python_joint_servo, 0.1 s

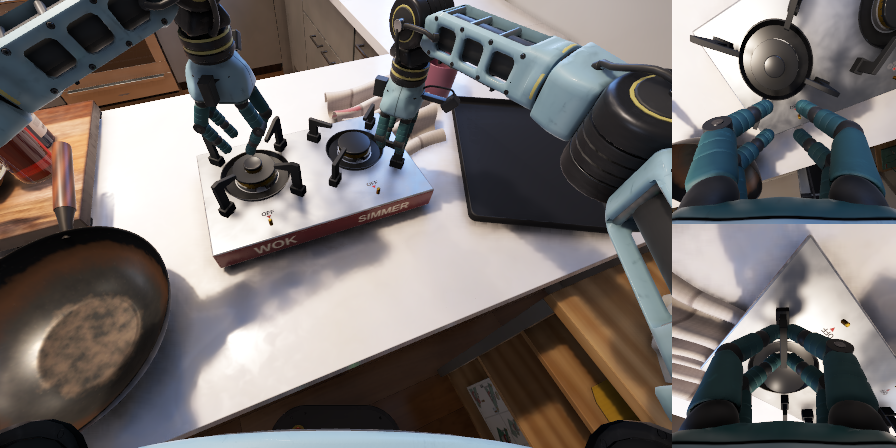R joints 95 13 -97 49 -81 87 60, 610 -112 112, 0 3 -100, -91 42 2, 2, tips 18 -10 130, 19 9 130, -19 9 131, -19 -10 131. L joints 94 35 -78 86 -88 103 -43, 520 153 197, 1 -1 -100, -8 -100 1, 22, tips 19 20 131, 19 -19 131, -19 -19 131, -19 19 132. Torso joints 750. Base. Head 0 55. Camera 127 0 524, 57 0 -82, 0 -100 0
right.servo_j([1.649, 0.230, -1.698, 0.852, -1.417, 1.522, 1.051])
right.gripper.move(0.002)
right.move_thumb(0.018, -0.010, 0.130)
right.move_index(0.019, 0.009, 0.130)
right.move_middle(-0.019, 0.009, 0.131)
right.move_ring(-0.019, -0.010, 0.131)
left.servo_j([1.637, 0.609, -1.364, 1.508, -1.536, 1.801, -0.748])
left.gripper.move(0.022)
left.move_thumb(0.019, 0.020, 0.131)
left.move_index(0.019, -0.019, 0.131)
left.move_middle(-0.019, -0.019, 0.131)
left.move_ring(-0.019, 0.019, 0.132)
torso.move(0.750)
base.move(0.000, 0.000, 0.000)
head.move(0.001, 0.960)

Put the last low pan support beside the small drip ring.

right.servo_j([1.650, 0.231, -1.697, 0.853, -1.416, 1.522, 1.051])
right.gripper.move(0.008)
right.move_thumb(0.018, -0.014, 0.130)
right.move_index(0.019, 0.013, 0.130)
right.move_middle(-0.019, 0.013, 0.131)
right.move_ring(-0.019, -0.014, 0.131)
left.servo_j([1.637, 0.608, -1.365, 1.506, -1.536, 1.801, -0.748])
left.gripper.move(0.023)
left.move_thumb(0.019, 0.021, 0.131)
